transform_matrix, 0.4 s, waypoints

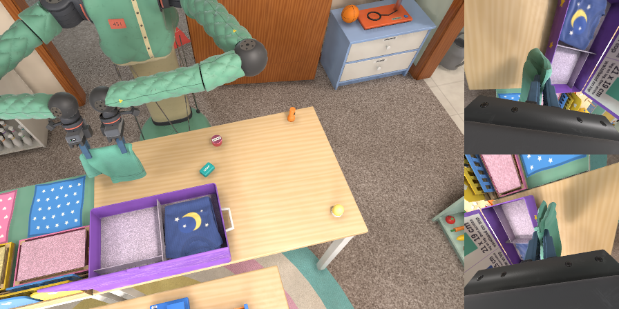R 670 -214 1059, 34 0 -94, -94 0 -34, 8. L 676 -84 1058, 34 0 -94, 94 0 34, 8. Base. Camera 1391 236 2048, -52 6 -85, 20 98 -5
right matrix: 0.003 -0.939 0.344 0.670 -1.000 -0.003 0.001 -0.214 0.000 -0.344 -0.939 1.059; gripper: 0.008
left matrix: -0.003 0.940 0.342 0.676 1.000 0.004 0.000 -0.084 -0.002 0.342 -0.940 1.058; gripper: 0.008
base: 0.000 0.000 0.000

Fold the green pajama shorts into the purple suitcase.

right matrix: 0.003 -0.938 0.346 0.701 -1.000 -0.003 0.001 -0.214 0.000 -0.346 -0.938 1.070; gripper: 0.005
left matrix: -0.004 0.944 0.330 0.705 1.000 0.004 0.000 -0.083 -0.001 0.330 -0.944 1.069; gripper: 0.004
base: 0.000 -0.001 0.000
